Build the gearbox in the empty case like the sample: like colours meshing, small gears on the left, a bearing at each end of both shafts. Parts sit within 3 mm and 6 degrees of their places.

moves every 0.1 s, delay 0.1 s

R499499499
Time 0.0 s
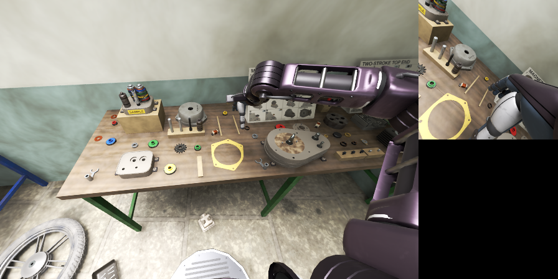C546 R526581354500600500487500599081t513490603i518589604m503590605r489590602l476588586e589532298 E493547

R499502499
R499509499e501510500
R499517499e501517500
R499521499e501520499
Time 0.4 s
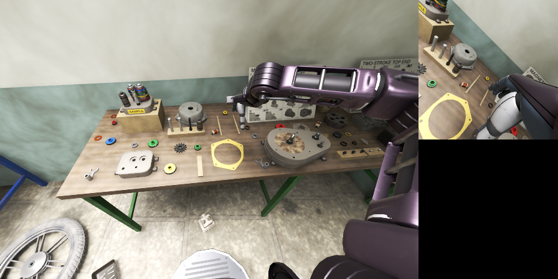C546 R526582354500600500487500599081t513490603i518589604m503590605r489590602l476588586e589533298 E493547

R499517499e500519499
R499509499
hold
hold
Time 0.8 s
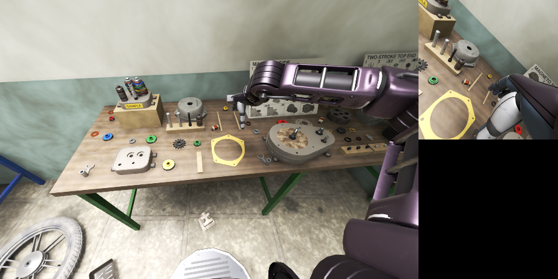C546 R526581353500600500487500599081t513490603i518589604m503590605r489590602l476588586e589532298 E493547

hold
hold
E499500
E486501
E461503
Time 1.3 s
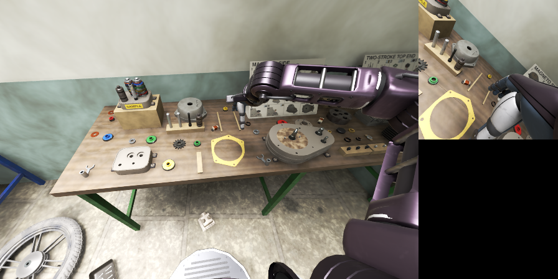C546 R524581354500600500486500599081t513490603i518589604m503590605r489590602l476588586e588533299 E492547

E435504
E422505
E432504
hold
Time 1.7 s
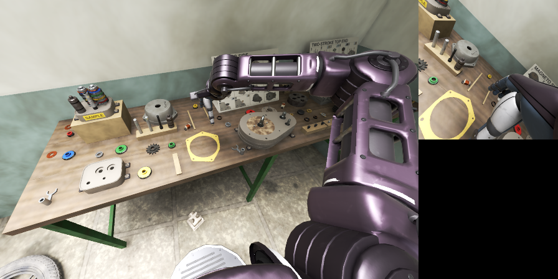C547 R489581356500600500458500591081t513490603i518589604m503590605r489590602l476588586e566532321 E475548

hold
hold
hold
hold
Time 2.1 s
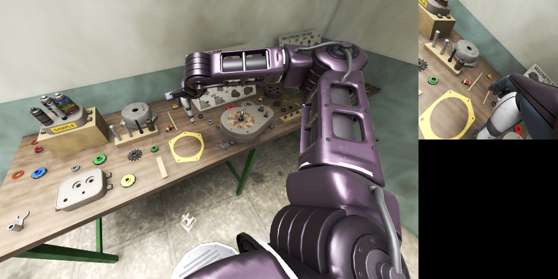C547 R480581355500600500452500588081t513490603i518589604m503590605r489590602l476588586e559532325 E471549

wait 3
R498500497498501502500
R494501495495503505500
R490502491490505509500
R485501487485508513500e501502500
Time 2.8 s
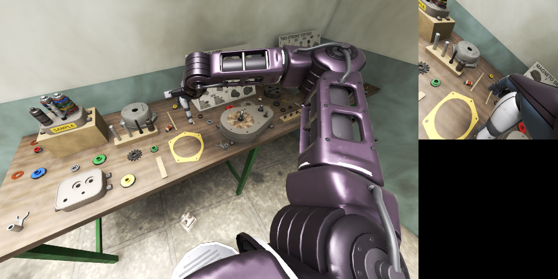C547 R478581353493600493455503589081t513490603i518589604m503590605r489590602l476588586e559533326 E471549

R482500484480511518500e501503500
R477497483475514522500e502503500
R474492482469518525500e501506501
R471486483464522527500e501506501
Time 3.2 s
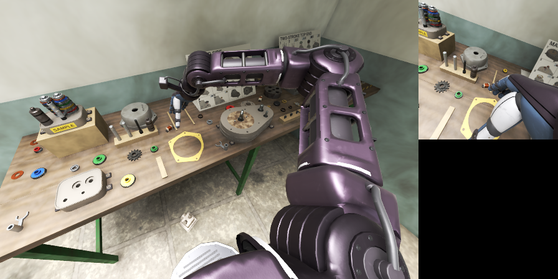C547 R468580346462585465469524592081t513490603i518589604m503590605r489590602l476588586e559534326 E471549

R469478487458526530500e502508501
R469470494453530533500e502508501
R471462505447533534500e502509501
R476456517442536535500e502510501
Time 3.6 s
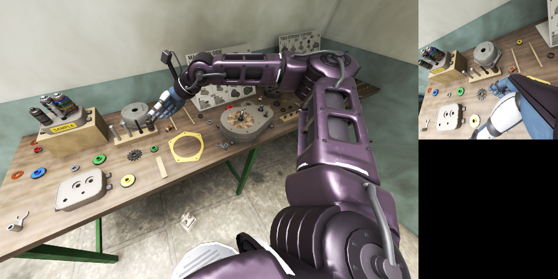C547 R455566343417528452483569570081t513490603i518589604m503590605r489590602l476588586e560537326 E471549

R484454531437537536500e502510501
R494456545433538537500e502510501
R506463559430539538500
R519473570427540540500
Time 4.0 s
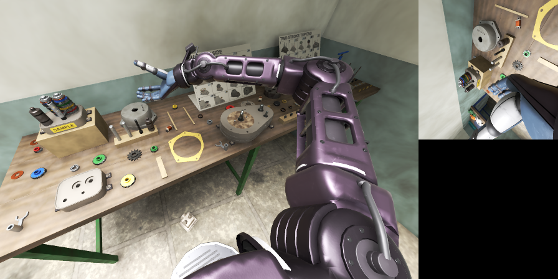C547 R451546363410458513458591503081t513490603i518589604m503590605r489590602l476588586e560541327 E471549

R530485574429539541500
R538496575432539542500
R542504570440538540500
R545512562446536537500e495501502
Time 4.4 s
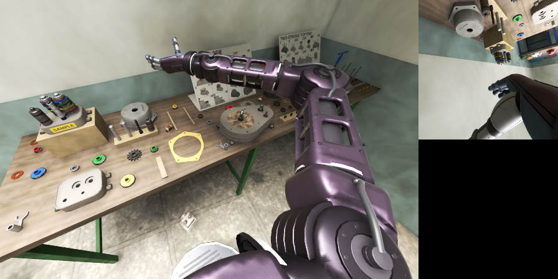C547 R468544396464472589410535475081t513490603i518589604m503590605r489590602l476588586e560543327 E471549

R546519552450535535500
R546526542452535534500
R542531530456534533500
R538534518458533531500
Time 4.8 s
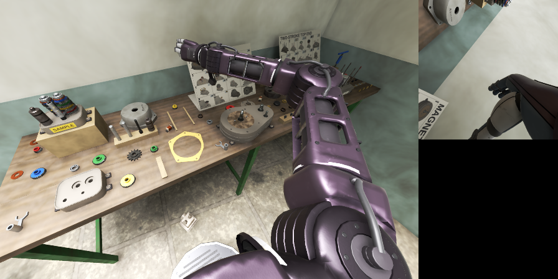C547 R488556415511533594403482518081t513490603i518589604m503590605r489590602l476588586e557543328 E471549

R533535508460532529500
R527533500462530527500e494497501
R520531493465527524500e494497501
R515526488469525522500e495496501
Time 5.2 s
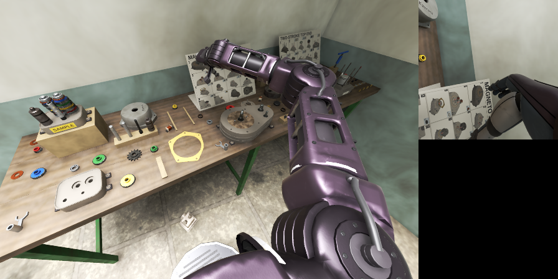C547 R500572415521582553432473568081t513490603i518589604m503590605r489590602l476588586e555543329 E471549

R510523485472522519500
R506517484475519516500
R503513484478516514500
R501510486482513511500e496497501
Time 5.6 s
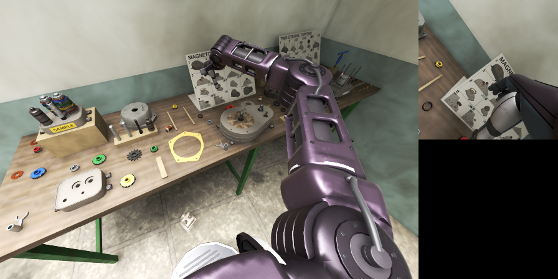C547 R503581408508598516459489591081t513490603i518589604m503590605r489590602l476588586e553543329 E471549

R500507488487510508500
R499503491491507505500
R500501494495504503500
hold
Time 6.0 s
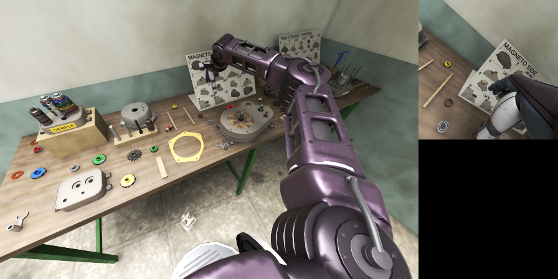C547 R503583404500600501470500595081t513490603i518589604m503590605r489590602l476588586e553543329 E471549

hold
R499499499500500500500
hold
hold
hold
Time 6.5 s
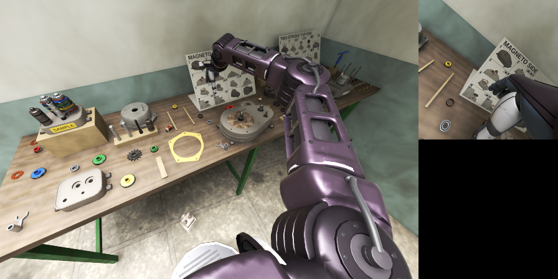C547 R503583404500600500471500596081t513490603i518589604m503590605r489590602l476588586e552543329 E471549

Ri501500500r500493501l500499501
Rm501500500r500468497l501483506
Ri502500500m502500500r501447476l505456499
Rr502453458l506447476
Rr502475461l504463460
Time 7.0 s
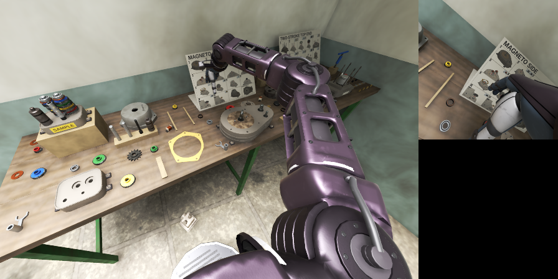C547 R503583404500600500471500596081t513490603i519589604m505590605r491547591l479558591e552543329 E471549

Rr500495476
Rr500499493l500501485
Rr500500495l501501495
R500510498t500511501i500486501m500488500
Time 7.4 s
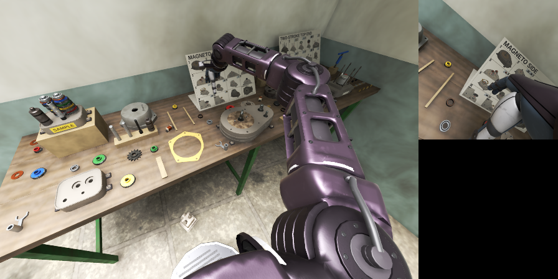C547 R503583404500600500471500596081t513489603i520589604m505590605r491533559l482533552e552543329 E471549

R500529498t500512501i500485501
R500544498t500513501i500487500m500488500l500500499
R499549498t500512500i500491500m500488500
R499549498t500506500i500495500m500495500
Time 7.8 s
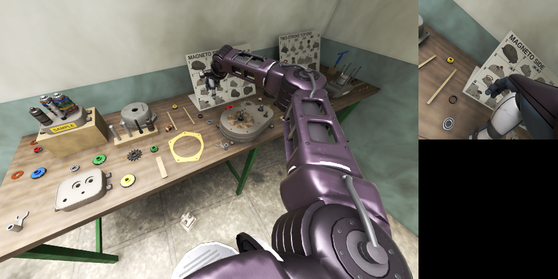C547 R503596404500600500471500596061t513502605i520574605m505577605r492533556l482533550e553550330 E471549

R499550498t500505500i500496500m500495500e495519501
R500548498t500505500i500498500m500498500e493520502
R500548498t501521497i499490499m500490498r500500498l500500498e492521500
R500538498t500508499i500495499m500495499r500500499l500500499e492521501
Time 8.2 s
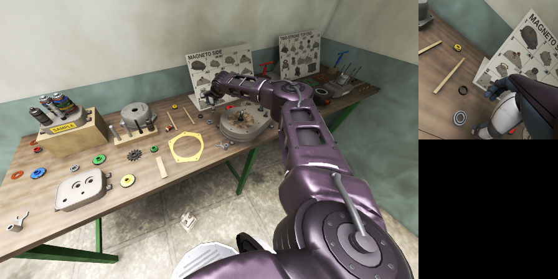C547 R503616404500600500471500596048t513510605i520569605m505570605r492533556l482533550e550558330 E471549

R499518498t500497500i500502500m500500501l500499500e496511500
Rm500504501r500500501l500500501e499503500
R500498499
R500499499
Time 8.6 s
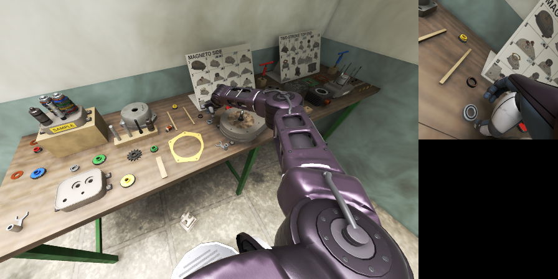C547 R503624404500600500471500596044t513512604i520568605m505568605r492533555l482533550e549561330 E471549

hold
hold
hold
R499498498
R499497497
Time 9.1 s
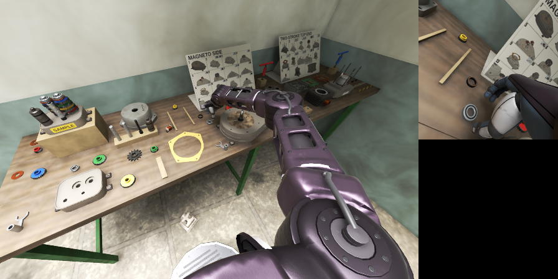C547 R503625404500600500471500596046t513510604i520569605m505569605r492533556l482533550e549561330 E471549

hold
hold
hold
R497512500
R495524501
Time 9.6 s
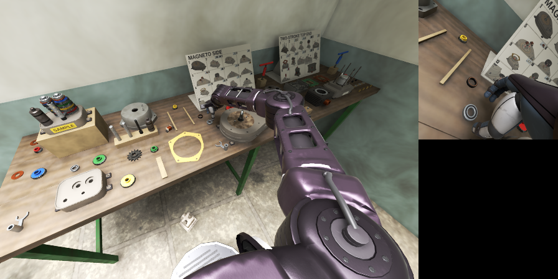C547 R503624404500600500471500596046t513510604i520569605m505569605r492533556l482533550e549562330 E471549

R495528501
R497524500500500499500
R499514499
R500505499500500500500
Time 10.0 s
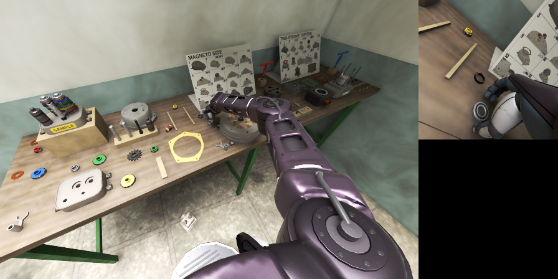C547 R501635404501600499471501596046t513510604i520569605m505569605r492533556l482533550e544567330 E471549

hold
hold
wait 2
Rt500506500i500495500m500495500
hold
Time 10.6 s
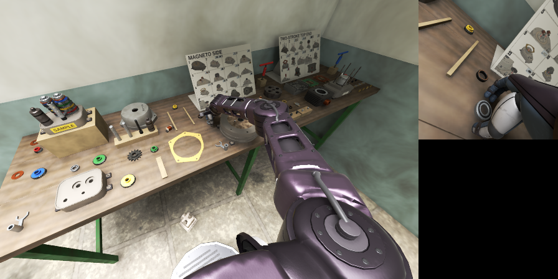C547 R501635404500600500471500596046t513510604i520569605m505569605r492533556l482533550e543568330 E471549

Rt500506500
Rt500504500i500495500m500495500
Rt500504500i500495500m500495500
Rt500504500i500495500
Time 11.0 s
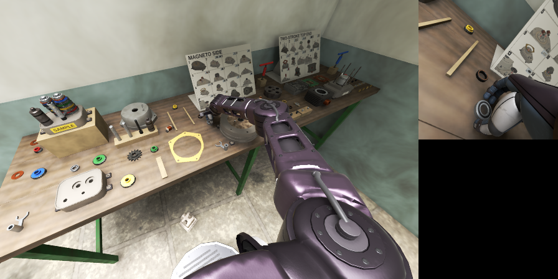C547 R501635404500600500471500596034t513517605i520564605m505562605r492533556l482533550e543568330 E471549

Rt500504500i500495500m500495500
Rt500504500i500495500m500495500
R499500498t499500500i500494500m500498500
Ri500494500m500501500
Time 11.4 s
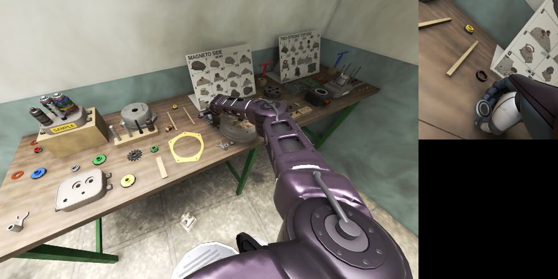C547 R501635404500600500471500596028t513519605i520560606m505558605r492533556l482533550e543568330 E471549

Rt500505499i500498499m500498499
Rt501513497i499496498m500495498r500501498l501500498
Rt502518496i499494498m500492498r500500497
Rt502517496m500493498
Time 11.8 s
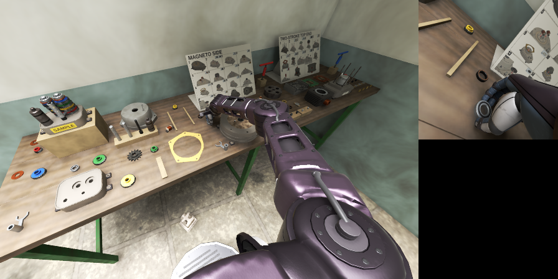C547 R501635404500600500471500596026t512520604i520559605m505558605r492534555l482533549e543568330 E471549

R499496499i499493499r500500498l500500498
R498479496t502515496r500500498
R495461490500498500500i499492498m500492497r500500498l500500498
R489463473500493500500
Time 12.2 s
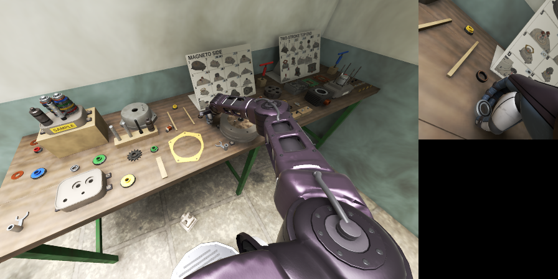C547 R501631403500600499470501596025t513521604i520559606m505558605r492534552l482533547e548563330 E471549

R483479457500488500500r500500498l501501498e528482496
R479491448500485500500
R477494446500485500500
R476495445500485500500r500501498l500500498
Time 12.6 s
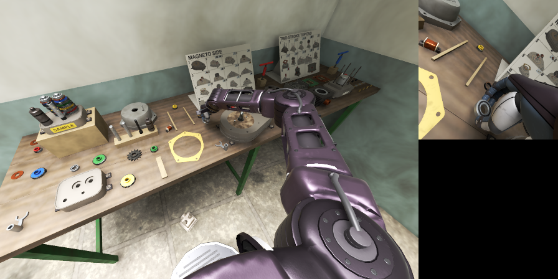C547 R494622387501600500455500589025t513521604i520559605m505557605r492533550l483534545e558558328 E471549

R477496446499485500500
R477497446499485500500
R477497445499485500500e503498499
R477496446499485500500t501515496r500501499l500501500e501497500
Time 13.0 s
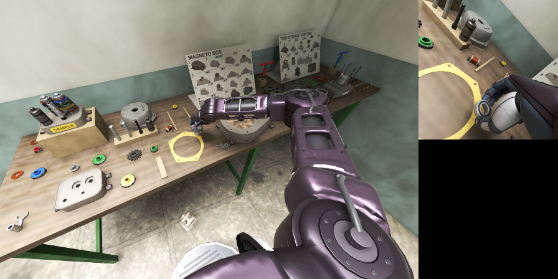C547 R485621366501600500438500578025t513521604i520559605m505557605r492534548l482534543e561557327 E471549

R478496449499486500500e498499501
R485498467499491501500e498499501
R494499486500496500500e500501500
Re500500500
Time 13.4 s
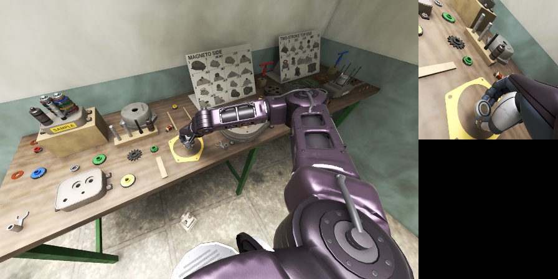C547 R478619350500600500426500568025t513521604i520559605m505557605r492535548l482535543e560557328 E471549

Rr499501499
hold
hold
hold
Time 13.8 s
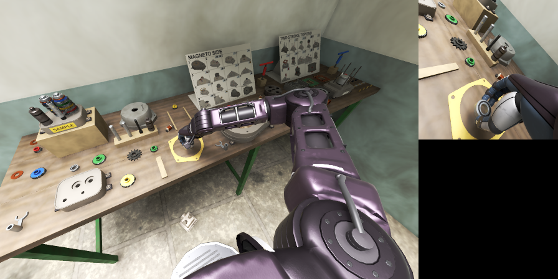C547 R478619349500600500426500567025t513521604i520559605m505557605r491536547l482535543e560557327 E471549

hold
R499500499
hold
R499500499
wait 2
B501503504
B504512515
B509524531
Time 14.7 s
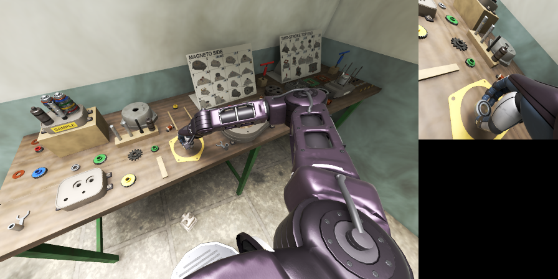C547 R477619349500600500426500567025t513521604i520559605m505557605r491536547l482535543e558557327 E471549

B513537546
B516547557
B517552564
B517555569
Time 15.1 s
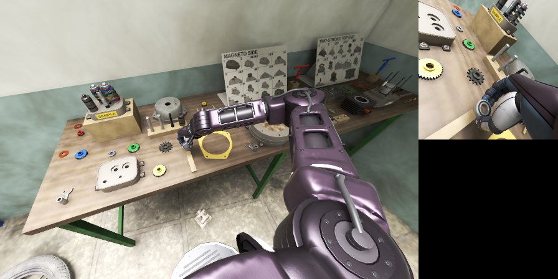C547 R477619349501600500426500567025t513521604i520559605m505557605r491536547l482535543e560557327 E472549

B517556570
B516552565
B515545556
B512535544
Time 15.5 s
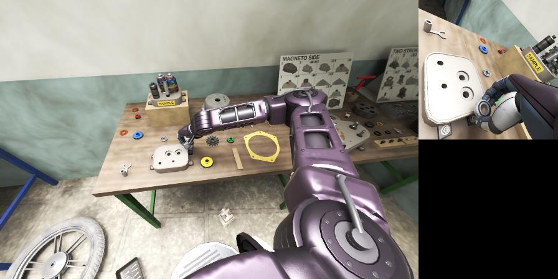C547 R478619349501600500426501567025t513521604i520559605m505557605r491536547l482535543e561557327 E472549

B508524530
B503511514
R503499499500500501500
hold
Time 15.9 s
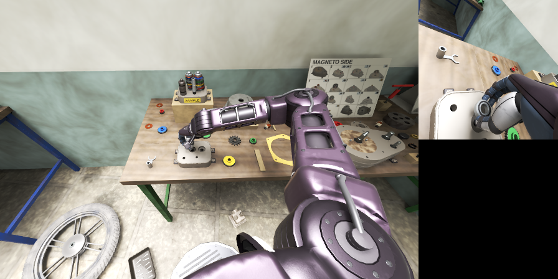C547 R478619349501600500426500567025t513521604i520559605m505557605r491536547l482535543e561557328 E472549

hold
hold
hold
hold
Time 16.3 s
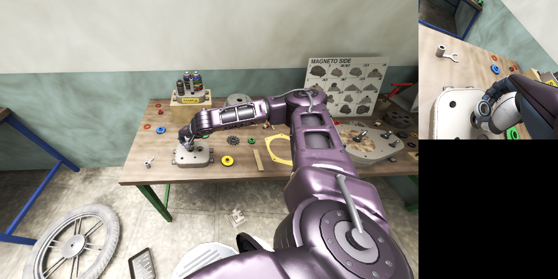C547 R478619349500600500426500567025t513521604i520559605m505557605r491536547l482535543e560557327 E471549

hold
R506508502
R510516505501500500500
R508518504
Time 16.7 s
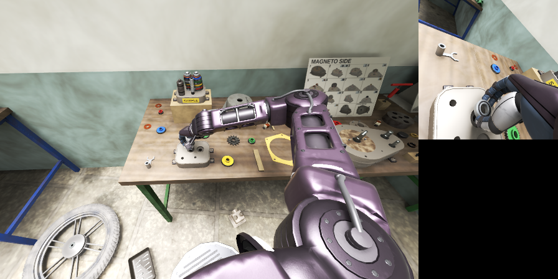C547 R480623351500600500426500567025t513521604i520559605m505557605r491536547l482535543e561558327 E471549

R503513501
R500507499
hold
hold
